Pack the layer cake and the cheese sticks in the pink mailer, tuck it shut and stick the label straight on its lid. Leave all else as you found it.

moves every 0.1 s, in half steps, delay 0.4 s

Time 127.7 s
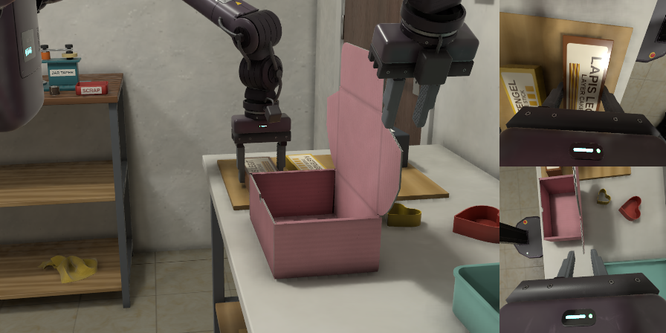C517 R549547450494591542599500515030e480482399 L506600556500600500401500484067e450495589

L519458408500502502500e546478443
L522482396e555490431
L523496392e556500425
L521500392
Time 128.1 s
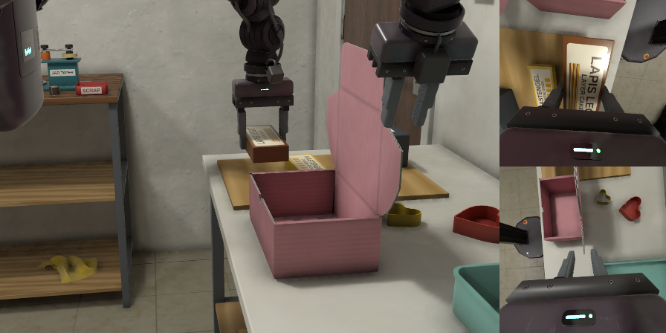C517 R549547450494591542599500515030e480482399 L507582551500600500401500484067e447487590

L520498394
L520500396
L522500396
L522500396
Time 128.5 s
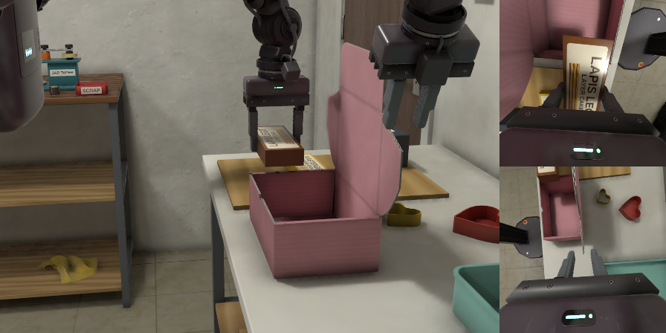C517 R549547450494591542599500515030e480482399 L513579528499600500401499485067e458484576

L517498407
L511498433
L507496463498502498500
L501496486
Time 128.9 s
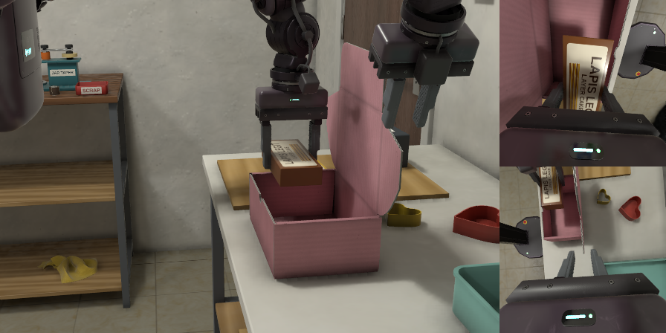C517 R549547450494591542599500515030e480482399 L518579504499600500401499485067e467486557

L498496498
hold
hold
hold
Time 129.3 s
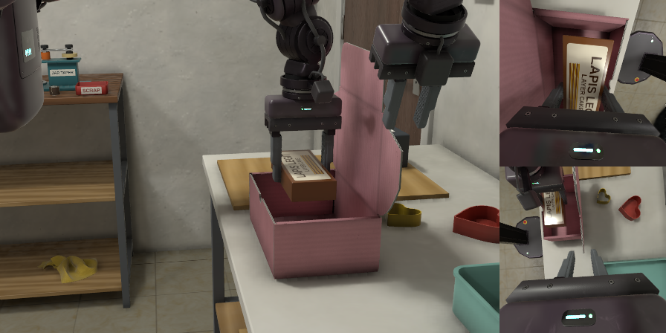C517 R549547449494591542599500515030e480482399 L521579491500600500401500486067e471488543

hold
hold
L495498505
hold
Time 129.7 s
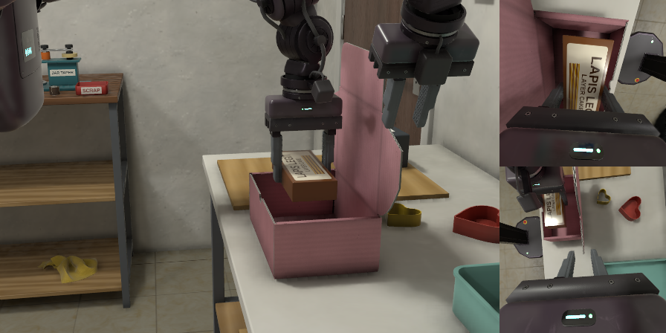C517 R549547450494591542599500515030e480482399 L521579491500600499401500486067e471488542

hold
hold
L498520502
L498544502
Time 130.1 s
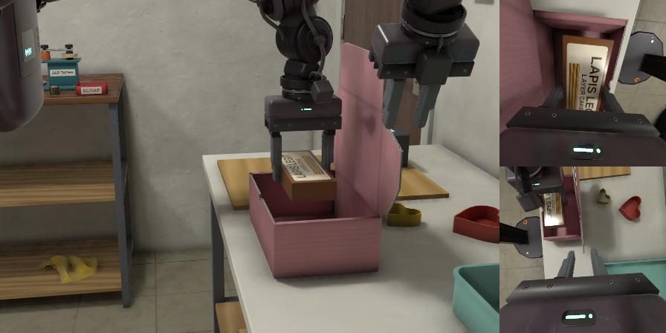C517 R549547449494591542599500515030e480482399 L521580491500600500401500486067e471488543

L498562502
L498568502
L496568501
L496560501500498500500
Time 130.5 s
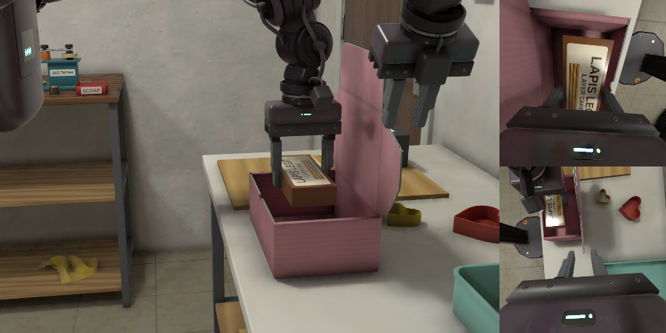C517 R549547449494591542599500515030e480482399 L521583491500600500401500486067e471489543

L498542502
L498524502
L498510502
hold
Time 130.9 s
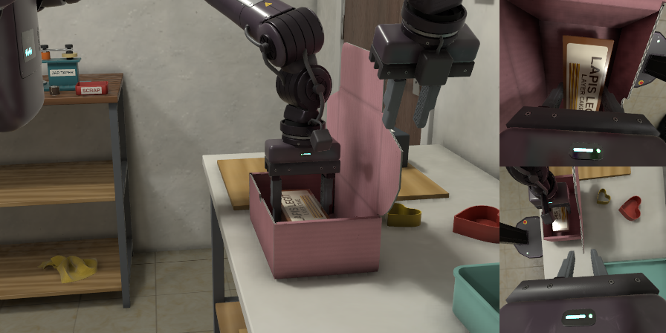C517 R549547449494591542599500515030e480482399 L521599491500600500401500485067e472498541

hold
L495496503
hold
hold
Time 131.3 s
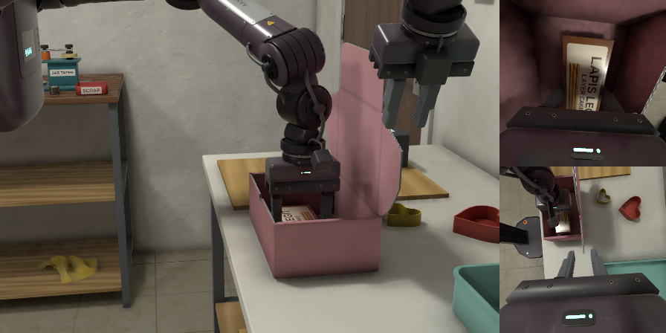C517 R549547449494591542599500515030e480482399 L521604491500600500401500485067e473503539

L498498502500500500510
hold
hold
hold
L495494503
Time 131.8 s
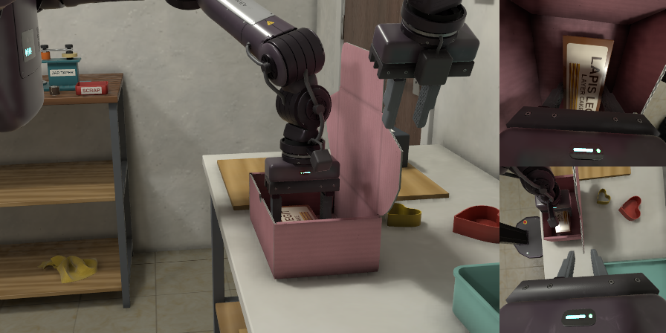C517 R549547449494591542599500515030e480482399 L521604491500600500401500485067e473503539

L495472503
L496442501
L495414503
L494400509
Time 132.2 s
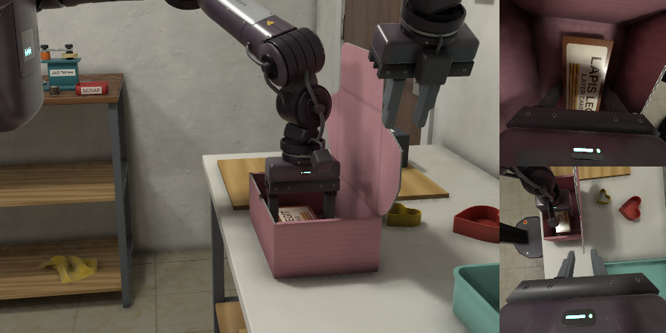C517 R549547449494591542599500515030e480482399 L521604491500600500401500485077e473503539

L488408534
L485430564
L483462591
L482490605
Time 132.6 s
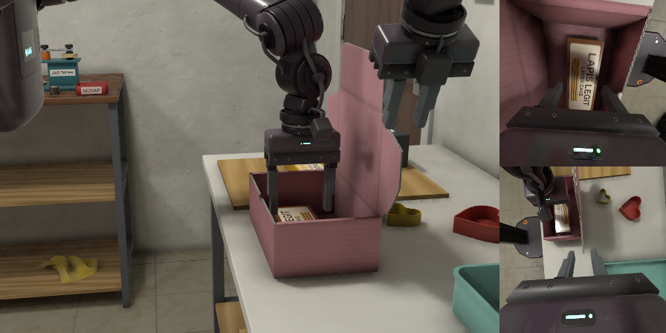C517 R549547449494591542599500515030e480482399 L521590491500600500401500485077e472496541

L481502611500498500500
L481504609e467492572
L482504607502498500500
L484504607502498500500
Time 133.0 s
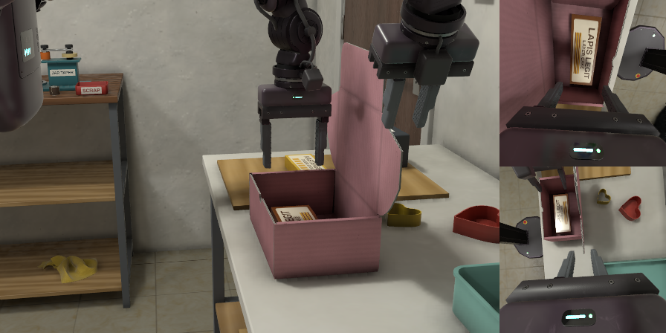C517 R549547449494591542599500515030e480482399 L518577506500600500401500485077e468486555

L493508609500496500500
L504514608
L521520603500498500500
L537524597500498500500
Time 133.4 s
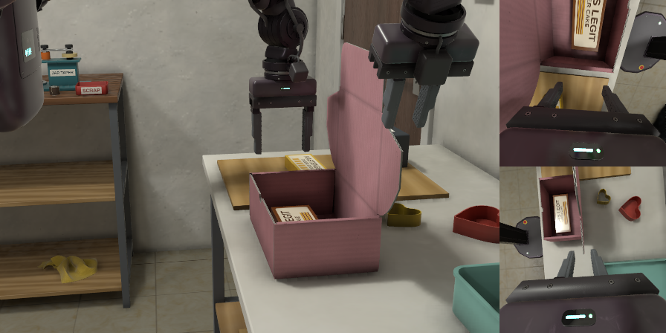C517 R549547450494591542599500515030e480482399 L514578530500600500401500483077e460484572

L549528589502498500500
L553528580502498500500
L546522560
L532514540
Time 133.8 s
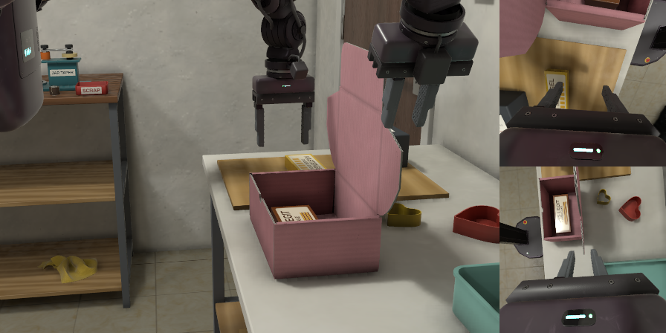C517 R549547450494591542599500515030e480482399 L518582553500600499402500481077e453486583

L516506520
L505502507
hold
hold
